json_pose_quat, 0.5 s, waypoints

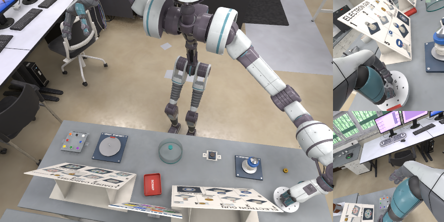R 507 -363 593, 73 23 -64, 1 -94 -33, 119, tips 21 -14 152, 30 130 154, 6 130 155. L 612 753 78, 1 -2 -100, -78 63 -2, 13, tips 22 -43 152, 31 -76 154, 6 -78 154. Camera 1058 344 1104, -53 -26 -81, -42 91 -2
{"right": {"position": [0.507, -0.363, 0.593], "rotation": [0.156, -0.903, 0.062, -0.395], "gripper": 0.119, "thumb": [0.021, -0.014, 0.152], "index": [0.030, 0.130, 0.154], "middle": [0.006, 0.130, 0.155]}, "left": {"position": [0.612, 0.753, 0.078], "rotation": [0.003, -0.429, 0.903, -0.010], "gripper": 0.013, "thumb": [0.022, -0.043, 0.152], "index": [0.031, -0.076, 0.154], "middle": [0.006, -0.078, 0.154]}}

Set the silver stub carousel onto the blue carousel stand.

{"right": {"rotation": [0.156, -0.903, 0.061, -0.395]}, "left": {"position": [0.577, 0.629, 0.201], "rotation": [0.007, -0.484, 0.875, -0.013], "gripper": 0.000, "thumb": [0.022, -0.056, 0.148], "index": [0.030, -0.069, 0.151], "middle": [0.006, -0.072, 0.152]}}
